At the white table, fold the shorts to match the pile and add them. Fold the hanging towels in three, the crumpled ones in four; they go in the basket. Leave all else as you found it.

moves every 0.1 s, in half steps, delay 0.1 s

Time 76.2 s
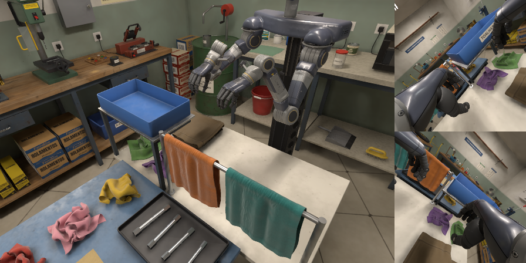C536 R493628513479595477437469429044t515517624i521576625m504577625r488577621l472579609e514639603 L522628475472595487587531539045t515483625i521423625m504424625r488423622l472421609e599654492

R503454502e500456497 L502456504e497456498
R503446502e496450495 L503446502e492450494
R503448502e496452495 L502448501e492452494
R502456501e498456499 L502456501e497458498
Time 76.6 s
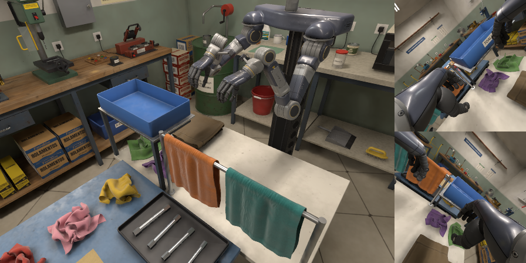C536 R493619514479595477437469429044t515517624i521576625m504577625r488577621l472579609e514630602 L522619475472595487587531539045t515483625i521423625m504424625r488423622l472421609e598645491

R502460501e500460500 L502460501e500460500
R502460501e501460498 L502460501e500460500
R502460501e501460498 L502460501e500460500
R502462501e500462500 L502462501e502462501
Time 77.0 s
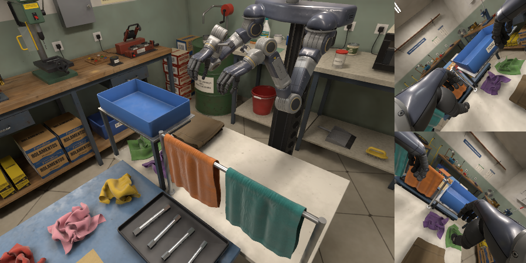C536 R493609513479595477437469429044t515517624i521576625m504577625r488577621l472579609e514621602 L522609475472595487587531539045t515483625i521423625m504424625r488423622l472421609e598636490

R502470501e503466502 L503468500e506466505
R502484501e506478505 L502482501e508478506
L503494502
hold
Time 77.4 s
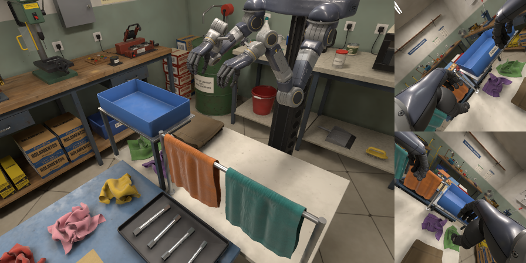C536 R493603513479595477437469429044t515517624i521576625m504577625r488577621l472579609e514614603 L522603475472595487587531539045t515483625i521423625m504424625r488423622l472421609e599629491

hold
hold
hold
B503501502
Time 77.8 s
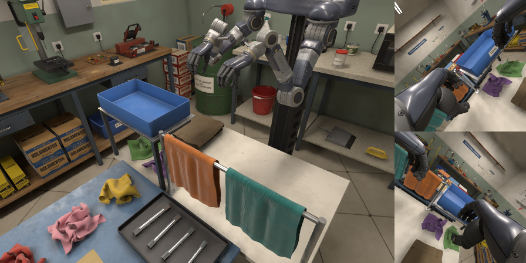C536 R493603513479595477437469429044t515517624i521576625m504577625r488577621l472579609e514614603 L522603475472595487587531539045t515483625i521423625m504424625r488423622l472421609e599629491

B511505506
B520509510
B529514515
B537517520
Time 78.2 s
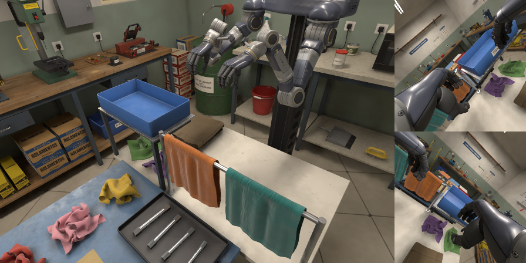C536 R492602509479595476438468428044t515517624i521576625m504577625r488577621l472579609e511614597 L521602471472595486586532540045t515483625i521423625m504424625r488423622l472421609e598629487

B544520523
B548522525
B549524526
B549524527
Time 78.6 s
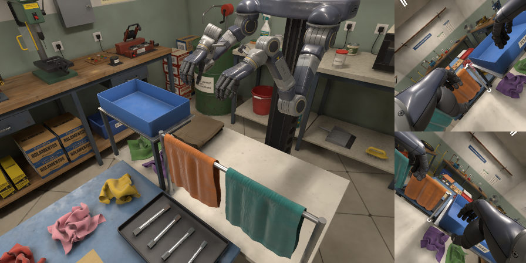C536 R486603481481595475443469424044t515517624i521576625m504577625r488577621l472579609e500614572 L517603445473595485583531546045t515483625i521423625m504424625r488423622l472421609e593629468

B548523526
B545521524
B540518521
B533515518
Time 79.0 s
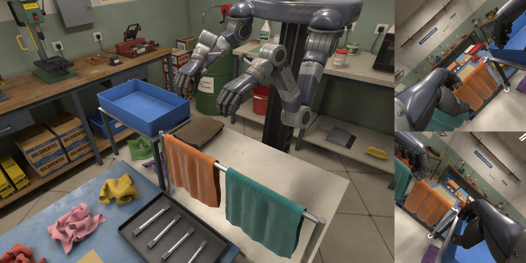C536 R483603451483595474449469420044t515517624i521576625m504577625r488577621l472579609e489614543 L517603417474595483579531552045t515483625i521423625m504424625r488423622l472421609e590629447

B525512514
B517508509
hold
hold
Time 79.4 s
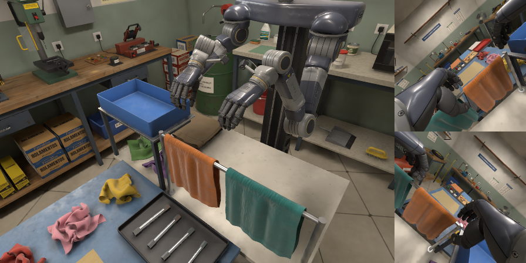C536 R482603434485595473453469417044t515517624i521576625m504577625r488577621l472579609e484614526 L517603402475595482577531556045t515483625i521423625m504424625r488423622l472421609e590629434

hold
hold
hold
hold
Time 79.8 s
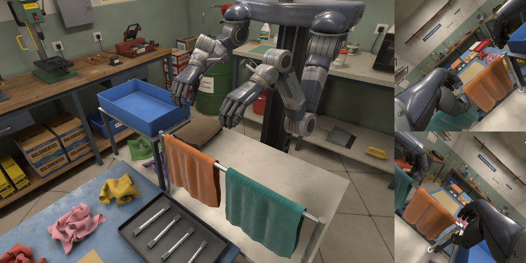C536 R482603435484595473453469418044t515517624i521576625m504577625r488577621l472579609e484614526 L518603403475595481577531556045t515483625i521423625m504424625r488423622l472421609e589629434

hold
hold
hold
hold
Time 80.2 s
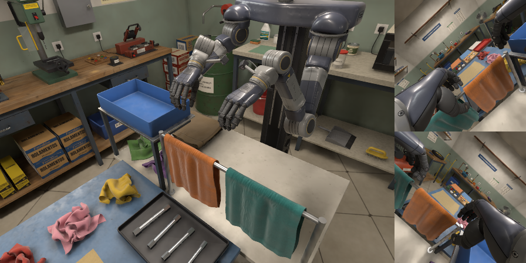C536 R481603434485595473453469417044t515517624i521576625m504577625r488577621l472579609e484614526 L517603402475595482577531556045t515483625i521423625m504424625r488423622l472421609e589629434

R494500491500498500500t500496500i500504500m500503500r500504500l500503500 L490500493501502498500t500504500i500497500m500496500r500496500l500496500
R486502475503496500500m500504500l500504500 L476502482
R477504464504496498500 L466504473501504498500
R472508457504496498500 L461508469502504497500
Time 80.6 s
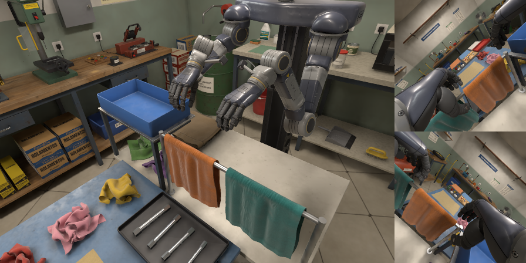C536 R480603432485595474454470417049t515515624i521579625m504579625r488580621l472582609e483613525 L515603401476595483578530555050t515486625i521421625m504421625r488420622l472418609e588627433

R473512456504496498500 L458512469502504497500
R475516460504496498500 L458516472502504497500
R477522464 L463522476
R481528469501498498500 L470528481501500498500
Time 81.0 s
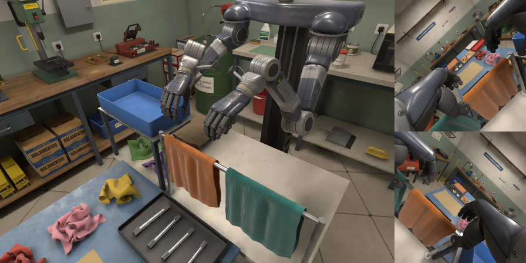C536 R474606422488597477456474414052t515514624i521580625m504581625r488581621l472583609e483609520 L505606394478596485580526553052t515487625i521420625m504420625r488419622l472418609e585624430

R485538477 L475536484501500498500
R487542481500500500500 L479540488
R492538487e504506501 L486538492500500500500
R497530493500500500500 L492530497
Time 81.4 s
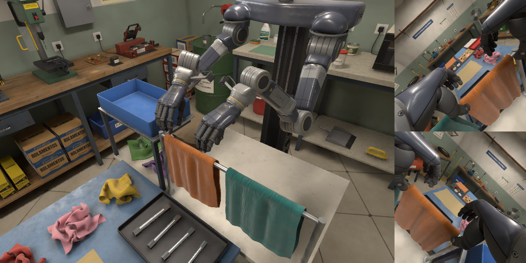C536 R469614416489597478456475413052t515514624i521580625m504581625r488581621l472583609e484610518 L499614390479597487581525553052t515487625i521420625m504420625r488419622l472418609e584624431

R498516499 L497516500
hold
hold
hold
hold
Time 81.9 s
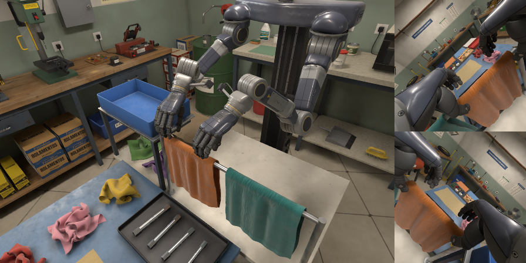C536 R469619415489597478456475413052t515514624i521580625m504581625r488581621l472583609e485611519 L498619389479597487581525553052t515487625i521420625m504420625r488419622l472418609e585625433

hold
hold
R503496502
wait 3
R500504500 L502504501501500498500
R500512500503500500500 L500510500
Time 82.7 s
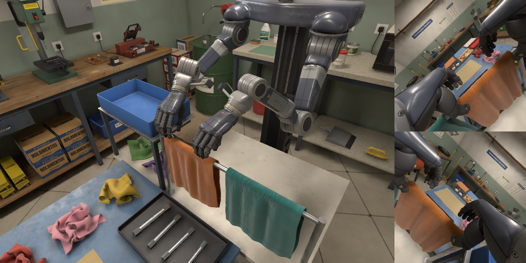C536 R469618415489597478456475413052t515514624i521580625m504581625r488581621l472583609e485611519 L498619389479597487581525553052t515487625i521420625m504420625r488419622l472418609e585625433

R498520499 L498518499501500498500
R497524498503500500500 L497524498
R498526496503500500500 L497526498500500497500
R500526497501500498500 L497526498501500496500
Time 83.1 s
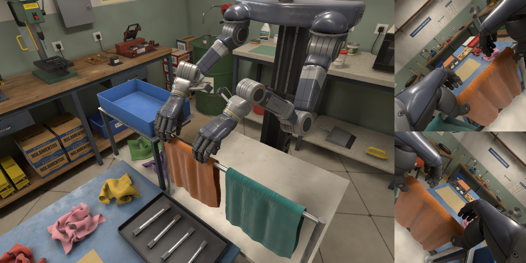C536 R468623414490597480456478413052t515514624i521580625m504581625r488581621l472583609e486612519 L497623388481597488581523554052t515487625i521420625m504420625r488419622l472418609e585626433

R498520499501500498500 L498520499
R498514499 L500512500
L502504501
hold
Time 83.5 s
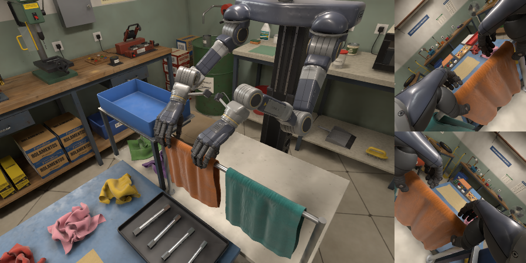C536 R467628413491598481456479413052t515514624i521580625m504581625r488581621l472583609e487613518 L496627388483598488582521554052t515487625i521420625m504420625r488419622l472418609e585627434

hold
Rt500505500i500496500m500496500r500496500l500496500 Lt500495500i500504500m500504500r500504500l500504500
Rt500506500i500495500m500495500r500495500 L502500501t500494500m500505500r500505500l500505500
Ri500495500m500495500r500495500l500496500 Lt500494500i500505500r500505500l500505500
Rt500504500i500495500m500495500r500495500l500496500 Lt500495500i500504500m500505500r500506500l500505500
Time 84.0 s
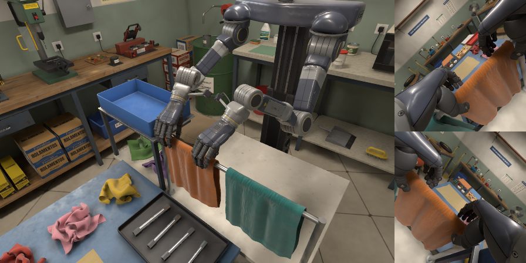C536 R467627413490598481456479413043t515518624i521576625m504577625r488577621l472579609e487613518 L496628387483598488582521554043t515482625i521424625m504424625r488423622l472422609e586627434

Rt500503500i500495500m500495500r500495500l500495500 Lt500496500i500504500m500504500r500506500l500505500
Rt500503500i500495500m500495500r500495500l500495500 Lt500496500i500504500m500504500r500506500l500505500
Rt500503500i500495500m500495500r500495500l500495500 Lt500496499i500504500m500504500r500506500l500505500
Rt500503500i500495500m500495500r500495500l500495500 Lt500495499i500504500m500504500r500506500l500505500
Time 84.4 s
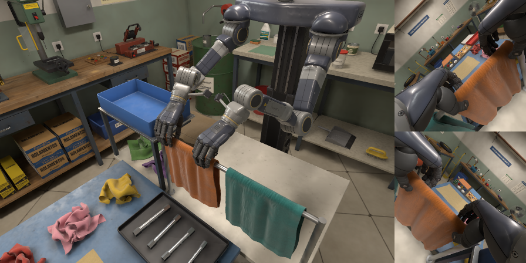C536 R467627413490598481456479413034t515522624i521570625m504570625r488571621l472573609e487613518 L496628387483598488582521554033t515477625i521429625m504429625r488431622l472428609e586627434

Rt500503500i500495500m500495500r500495500l501495500 Lt500496500i500504500m500504500r500506500l501505500
Rt500503500i500495500m500495500r500495500l501495500 Li500504500m500504500r500506499l501505500
Rt500504500i500494500m500495500r500495500l500495500 Lt500497500i500504500m500504500r500506499l500505500
Ri500493499m500495500r500495500l500495500 Lt500496500i500504500m500504500r500506500l500505500
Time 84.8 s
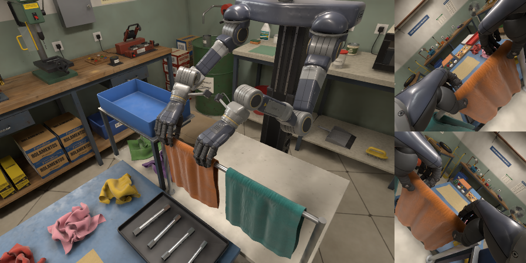C536 R467627413490598481456478413025t515525624i521566626m504564625r488564621l473567609e487613518 L496628387483598488582521554024t516473624i521433625m504434625r488438622l473435609e586627434

Rt500504500i500492499m500495500r500495500l500495500 Lt499496500i500504500m500504500l500505500
Rt500504500i500497499m500495500r500495500l500494500 Lt499496500i500505500m500504500r500505500l500505500
R504500505t500505500m500494500r500495500l500494500 Lt500495500i500506500m500505500r500506500l500505500
Rt499506500m500494499r500495500l500494500 L503498502t500494500i500507500m500505500r500506499l500505500
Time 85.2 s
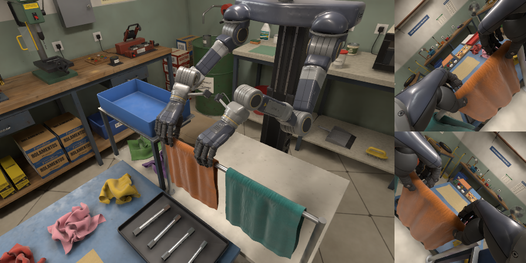C536 R467627413490598481456478413020t516528625i521565626m504560626r488558622l472560609e487613518 L496627387482598488582521554018t515470625i521435626m504439625r488443622l472441609e586627434

Rt499506500m500492499r500495500l500494500 Lt500498500i500503499m500505500r500507499l500506500
Rt500504499i500496499m500496498r500496499l500498500 Lt500498499m500506499r500508499l500506500
Rt500509498i500493499m501494498r500496499l500499500 Lm500507499r500503498l501506500
Rt500514496i500491498m501493497r500496499 Lm500507499
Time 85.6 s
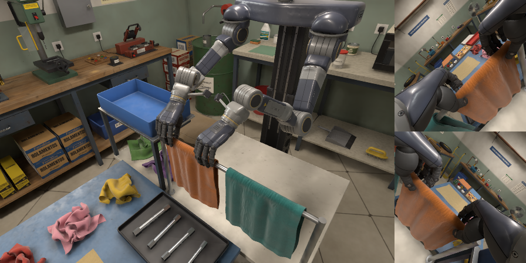C536 R467627413490598481456478413018t515528625i521565626m503558627r487556622l472554609e487613518 L496627387482598488582521554018t515472625i521436626m504442626r486446624l471447610e585627434

Rt501516496i499490498 Lt500494499i500503500m500502499r501501498l501498499
Ri499490497m500493497 Lt500489498i499505499m500503498l501496499
Lt500485496i499508498m500504497r501504499l501497499
Rr501496498l501499500 Lt500484496i499509497m500506497
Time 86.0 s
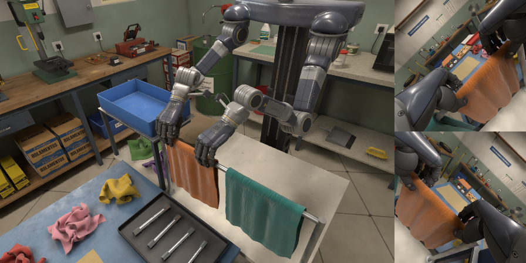C536 R467627413490598481456478413017t516529625i521564626m504558627r487556623l472554610e487613519 L496627387482598488582521554016t516470625i521437626m504442627r487444623l472445609e586627434

Lr501504498
hold
Lr501504498
hold
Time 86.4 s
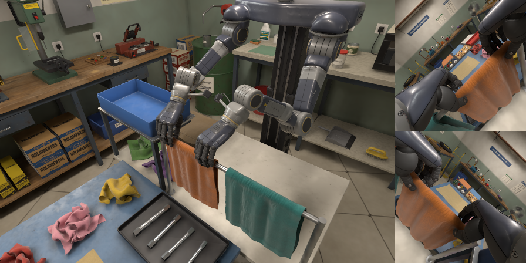C536 R467627413490598481456478413016t516530625i521564626m503558627r487555622l473553610e487613519 L496628387483598488582521554015t516469625i521437626m503442626r487444623l472444609e586627434

Lr500504498
hold
L504498505500500500500
Lr501503499
hold
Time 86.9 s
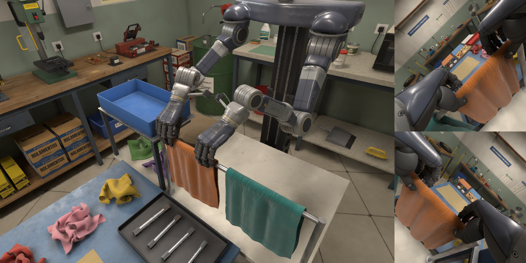C536 R467627413490598481456478413016t516530625i521564626m503558627r487555622l473553610e487613519 L496628387483598488582521554015t516469625i521437626m503442626r487444622l472444609e586627434

R504496505 L504496505
L504494505
R505494506 L504492505
R505492506m501493497 L504490505
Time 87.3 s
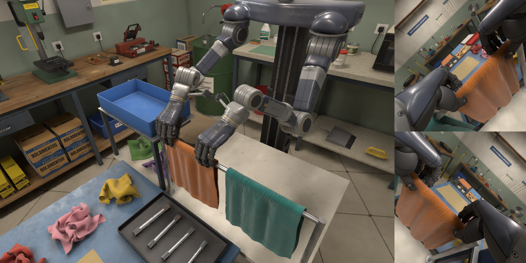C536 R467627413491598481456479413016t516529625i521564626m503558627r487555622l473553610e486613518 L496628387483598488582521554015t516469625i521437626m503442626r487444623l472444609e586627434

R505490506500500500500 L504488505
R505488506 L504486505
R505486506 L504484505
R507484507 L505482506l500501500
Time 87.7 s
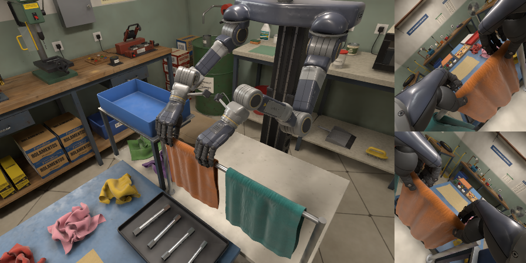C536 R467627413491598482456480413017t516529625i521564626m504558627r487555622l473553610e486613518 L496627387483598489582520554015t516469625i521437626m503442626r487444623l472444609e585627434

R507482507 L505480506
R507482507 L505480506
R507480507 L505478506
R508480506m500492497 L505478506
